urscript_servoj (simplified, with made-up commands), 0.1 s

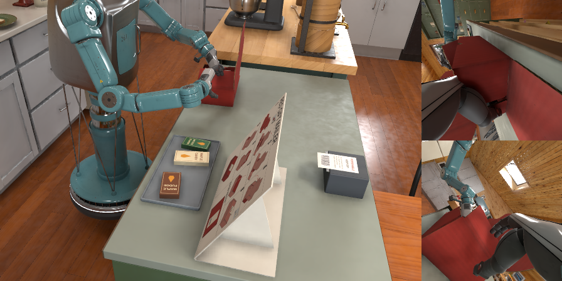R joints 35 20 -8 82 104 -70 -90, 558 -115 92, 38 70 -61, -3 67 74, 76, tips 15 1 124, 21 92 125, 4 92 125. L joints 37 36 -47 111 22 -42 -42, 569 114 31, 81 12 -57, -14 99 0, 0, tips 16 -31 123, 21 -43 123, 5 -45 123. Torso joints 261. Base. Camera 795 -1454 739, -15 82 -56, 98 21 4
right: servoj([0.6086, 0.3445, -0.1479, 1.4237, 1.8186, -1.2201, -1.5634])
right: rq_move(54)
right: set_thumb([0.015, 0.001, 0.124])
right: set_index([0.021, 0.092, 0.125])
right: set_middle([0.004, 0.092, 0.125])
left: servoj([0.6422, 0.6215, -0.8202, 1.9337, 0.3828, -0.7243, -0.7353])
left: rq_move(255)
left: set_thumb([0.016, -0.031, 0.123])
left: set_index([0.021, -0.043, 0.123])
left: set_middle([0.005, -0.045, 0.123])
set_torso([0.261])
set_base([0.000, 0.000, 0.0000])

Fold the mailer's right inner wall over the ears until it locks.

right: servoj([0.6631, 0.3870, -0.2856, 1.5491, 1.6026, -1.1589, -1.3949])
right: rq_move(52)
right: set_middle([0.004, 0.091, 0.125])
left: servoj([0.6246, 0.6209, -0.8187, 1.9221, 0.3555, -0.6912, -0.7410])
left: set_thumb([0.021, -0.064, 0.107])
left: set_index([0.018, -0.022, 0.110])
left: set_middle([0.006, -0.036, 0.117])
set_base([0.000, 0.000, 0.0001])
